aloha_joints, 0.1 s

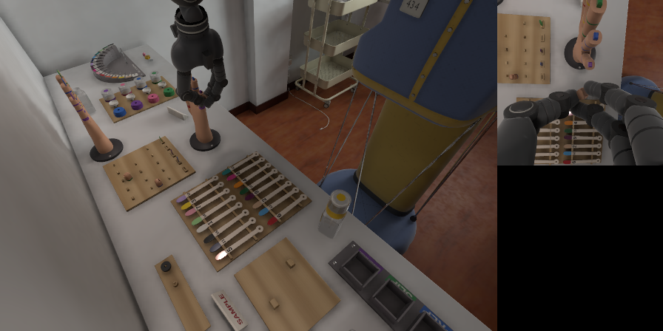R joints 130 27 -128 116 -72 25 -17, 668 -200 1002, -5 -21 -98, -100 -8 7, 0, tips 0 -12 175, 15 14 178, -15 -3 173. Torso joints 614. Base. Camera 853 332 1365, -32 -58 -75, -85 53 -5
[2.271, 0.472, -2.243, 2.026, -1.262, 0.430, -0.291, 0.00, 0.000, -0.012, 0.175, 0.015, 0.014, 0.178, -0.015, -0.003, 0.173, 0.614, 0.000, 0.000, 0.000]

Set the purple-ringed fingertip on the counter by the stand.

[2.211, 0.446, -2.262, 2.063, -1.216, 0.303, -0.304, 0.00, 0.000, 0.013, 0.162, 0.015, -0.020, 0.158, -0.015, -0.015, 0.165, 0.615, 0.000, 0.000, 0.000]
